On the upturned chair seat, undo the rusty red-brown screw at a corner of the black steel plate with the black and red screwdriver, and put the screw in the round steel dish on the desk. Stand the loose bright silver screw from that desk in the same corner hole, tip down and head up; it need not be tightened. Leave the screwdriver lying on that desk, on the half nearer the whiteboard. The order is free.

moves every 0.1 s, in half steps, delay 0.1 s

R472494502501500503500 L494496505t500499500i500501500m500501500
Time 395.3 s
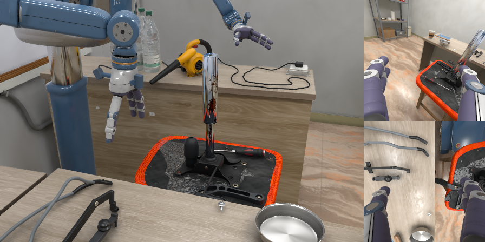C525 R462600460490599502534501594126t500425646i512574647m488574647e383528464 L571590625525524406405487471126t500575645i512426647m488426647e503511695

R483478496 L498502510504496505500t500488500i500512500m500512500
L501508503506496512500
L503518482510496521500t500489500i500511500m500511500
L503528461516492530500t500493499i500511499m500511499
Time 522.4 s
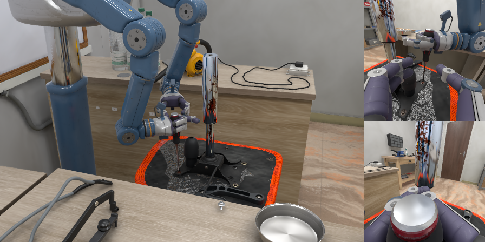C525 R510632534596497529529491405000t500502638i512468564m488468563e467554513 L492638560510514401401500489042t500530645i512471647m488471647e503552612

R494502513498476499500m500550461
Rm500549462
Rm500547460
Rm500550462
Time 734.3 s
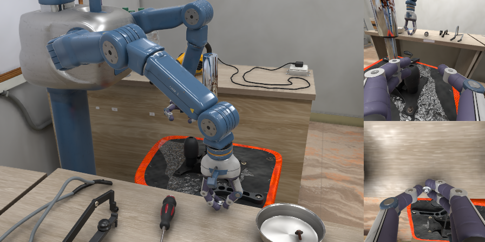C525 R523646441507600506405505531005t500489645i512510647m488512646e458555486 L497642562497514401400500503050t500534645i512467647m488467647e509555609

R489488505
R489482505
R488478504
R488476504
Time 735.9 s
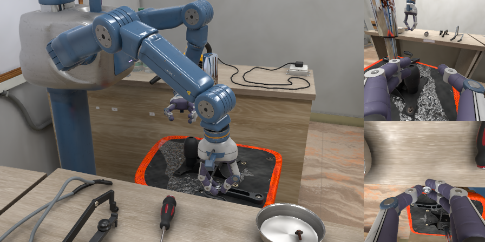C525 R520636447507600506404506527004t500489645i512510647m488512646e452541488 L497642562497514401400500503050t500534645i512467647m488467647e509555609

R461484580500488500500
R459496591500488500500
R457506597500488500500
R454516602502488501500
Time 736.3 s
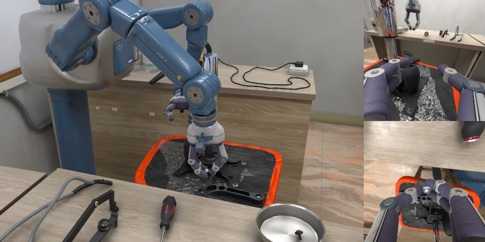C525 R514635465508600506402507518004t500489645i512510647m488512646e445527492 L497642562497514401400500503050t500534645i512467647m488467647e509555609

R454522605502488501500
R454526605502488501500
R455526603502488501500
R458532600502488501500
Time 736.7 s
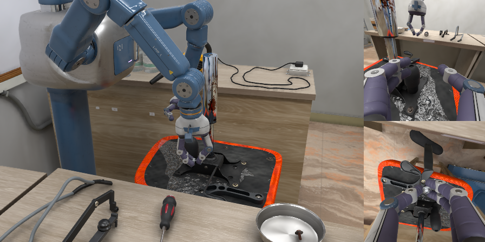C525 R505640487507600507401506509004t500489645i512510647m488512646e445520499 L497642562497514401400500503050t500534645i512467647m488467647e509555609

R462540598503488499500
R467548594503488499500
R473554588503490499500
R476558583504490501500
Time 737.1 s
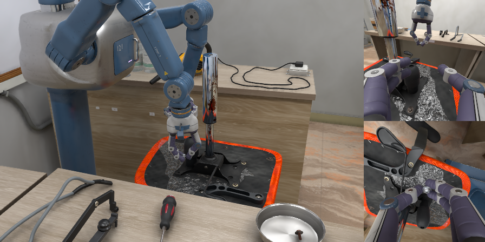C525 R499650507506599508400506501004t500489645i512510647m488512646e455519513 L497642562497514401400500503050t500534645i512467647m488467647e509555609

R477560582504490501500
R481558580504490501500
R485558577504492501500
R492550568503492499500
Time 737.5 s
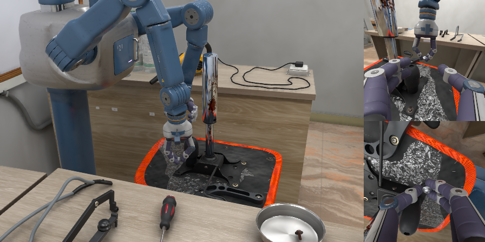C525 R496660520504599509400504496004t500489645i512510647m488512646e464524525 L497642562497514401400500503050t500534645i512467647m488467647e509555609

R495546557504494498500
R496542544504496498500
R494538533
R491532523501498498500
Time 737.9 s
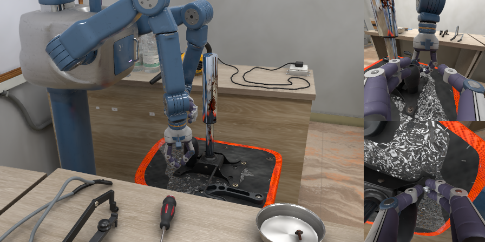C525 R496671529503599511400504492004t500489645i512510647m488512646e473534539 L497642562497514401400500503050t500534645i512467647m488467647e509555609

R490524518501498498500
R491514513
R490510510
hold
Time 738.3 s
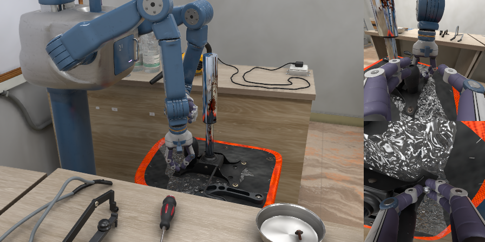C525 R496674531503599511400504491004t500489645i512510647m488512646e475537539 L497642562497514401400500503050t500534645i512467647m488467647e509555609

hold
hold
R487502508500498500500
R486506510497498501500
R488508511496496499500
